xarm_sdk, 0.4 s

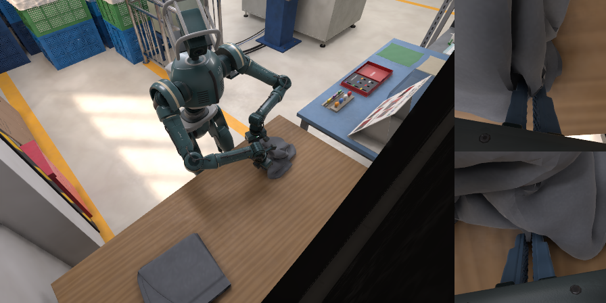R 462 17 815, 2 32 -95, 100 -4 1, 7. L 336 98 820, 2 3 -100, -40 -92 -3, 8. Base. Camera 937 -690 1945, -47 44 -76, 72 69 -5
right.set_servo_cartesian([461.8, 17.2, 814.6, 179.6, -18.6, 88.1])
right.set_gripper_position(57)
left.set_servo_cartesian([336.2, 98.1, 820.1, -178.2, -0.2, -23.5])
left.set_gripper_position(65)
base.move(0.0, 0.0, 0.0)

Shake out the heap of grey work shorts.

right.set_servo_cartesian([460.5, 2.3, 856.3, 180.5, -19.0, 87.7])
right.set_gripper_position(11)
left.set_servo_cartesian([343.6, 102.8, 860.1, -179.3, 0.3, -34.8])
left.set_gripper_position(58)
base.move(0.0, -0.1, 0.0)
